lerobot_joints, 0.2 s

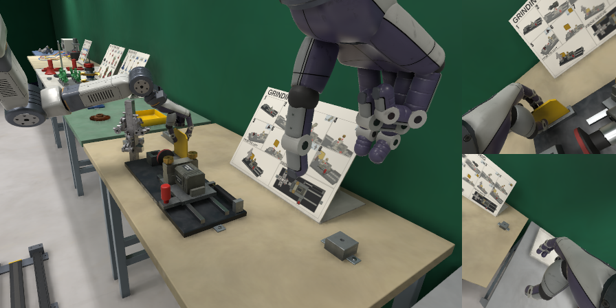R joints -17 117 18 120 91 -45 36, 501 -328 366, 0 0 -100, 98 17 0, 71, tips 15 4 124, 23 90 126, 6 90 125, -10 41 66, -22 39 59. L joints -3 44 7 107 30 -67 23, 506 454 109, 5 2 -100, -97 -25 -5, 22, tips 15 -28 124, 23 -66 125, 6 -65 125, -10 -41 63, -22 -39 58. Torso joints 779. Base. Camera 328 -535 466, 32 87 -38, 94 -33 4
{"right_j1.pos": -16.5, "right_j2.pos": 116.7, "right_j3.pos": 17.6, "right_j4.pos": 119.7, "right_j5.pos": 90.8, "right_j6.pos": -44.8, "right_j7.pos": 36.1, "right_grip.pos": 74, "right_thumb_x.pos": 14.9, "right_thumb_y.pos": 3.8, "right_thumb_z.pos": 124.1, "right_index_x.pos": 23.4, "right_index_y.pos": 89.6, "right_index_z.pos": 125.6, "right_middle_x.pos": 6.4, "right_middle_y.pos": 89.6, "right_middle_z.pos": 125.4, "right_ring_x.pos": -9.9, "right_ring_y.pos": 40.7, "right_ring_z.pos": 65.7, "right_little_x.pos": -21.7, "right_little_y.pos": 39.5, "right_little_z.pos": 59.4, "left_j1.pos": -2.6, "left_j2.pos": 43.7, "left_j3.pos": 6.6, "left_j4.pos": 106.7, "left_j5.pos": 29.9, "left_j6.pos": -67.0, "left_j7.pos": 22.7, "left_grip.pos": 23, "left_thumb_x.pos": 14.8, "left_thumb_y.pos": -28.3, "left_thumb_z.pos": 124.1, "left_index_x.pos": 23.3, "left_index_y.pos": -65.7, "left_index_z.pos": 125.5, "left_middle_x.pos": 6.3, "left_middle_y.pos": -65.4, "left_middle_z.pos": 125.5, "left_ring_x.pos": -9.8, "left_ring_y.pos": -40.8, "left_ring_z.pos": 63.0, "left_little_x.pos": -21.8, "left_little_y.pos": -39.4, "left_little_z.pos": 58.4, "t1.pos": 779.3, "forward.pos": 0.0, "left.pos": 0.0, "turn_left.pos": 0.0}

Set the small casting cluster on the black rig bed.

{"right_j1.pos": -16.5, "right_j2.pos": 116.7, "right_j3.pos": 17.6, "right_j4.pos": 119.7, "right_j5.pos": 90.7, "right_j6.pos": -44.8, "right_j7.pos": 36.1, "right_grip.pos": 74, "right_thumb_x.pos": 14.8, "right_thumb_y.pos": 4.0, "right_thumb_z.pos": 124.2, "right_index_x.pos": 23.5, "right_index_y.pos": 89.4, "right_index_z.pos": 125.6, "right_middle_x.pos": 6.5, "right_middle_y.pos": 89.5, "right_middle_z.pos": 125.4, "right_ring_x.pos": -9.9, "right_ring_y.pos": 40.8, "right_ring_z.pos": 65.3, "right_little_x.pos": -21.5, "right_little_y.pos": 39.5, "right_little_z.pos": 59.4, "left_j1.pos": -1.3, "left_j2.pos": 45.7, "left_j3.pos": 7.9, "left_j4.pos": 109.4, "left_j5.pos": 32.1, "left_j6.pos": -71.0, "left_j7.pos": 23.4, "left_grip.pos": 23, "left_thumb_x.pos": 14.8, "left_thumb_y.pos": -28.4, "left_thumb_z.pos": 124.1, "left_index_x.pos": 23.4, "left_index_y.pos": -66.5, "left_index_z.pos": 125.5, "left_middle_x.pos": 6.3, "left_middle_y.pos": -65.4, "left_middle_z.pos": 125.5, "left_ring_x.pos": -9.7, "left_ring_y.pos": -40.6, "left_ring_z.pos": 64.2, "left_little_x.pos": -21.6, "left_little_y.pos": -39.5, "left_little_z.pos": 58.9, "t1.pos": 779.3, "forward.pos": 0.0, "left.pos": -0.1, "turn_left.pos": 0.0}
